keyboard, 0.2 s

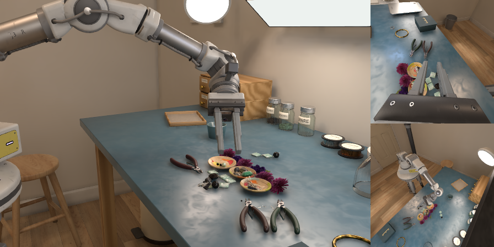R 90 242 671, -1 60 -80, -100 -1 0, 24. Camera 329, 0 27 96, 100 1 0

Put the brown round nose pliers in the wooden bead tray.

> d18 f12 s21 e1
